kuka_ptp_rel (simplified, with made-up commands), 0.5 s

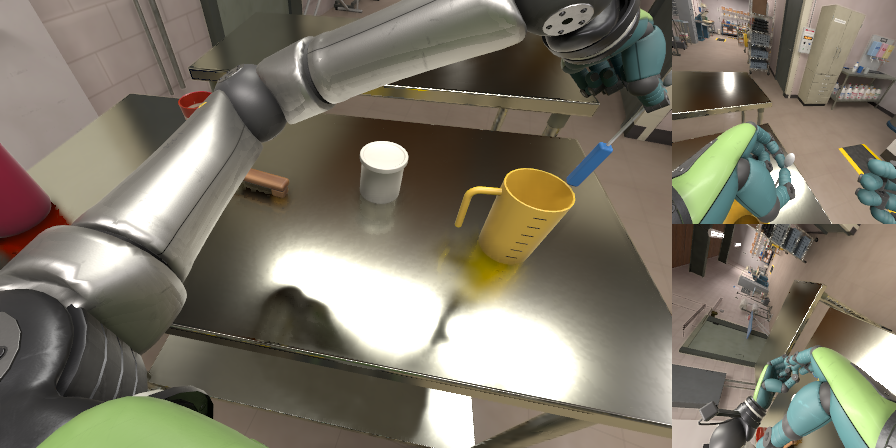R joints 53 37 -7 122 -102 72 -65, 495 -124 1370, 8 99 8, 93 -4 -37, 96, tips 15 -12 123, 21 106 124, 4 106 125, -13 107 122, -28 104 102. L joints 89 25 -63 102 55 -73 102, 594 -57 1278, 17 -71 -68, -98 -20 -4, 0, tips 18 -37 106, 19 -52 108, 7 -45 66, -10 -42 59, -21 -41 54. Camera 115 44 1450, 55 38 -74, 57 -82 0

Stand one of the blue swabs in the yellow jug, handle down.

L: PTP_REL {A1 -7.02, A2 2.64, A3 -4.84, A4 4.43, A5 -7.39, A6 3.42, A7 2.76}
L: GRIP(0.3)
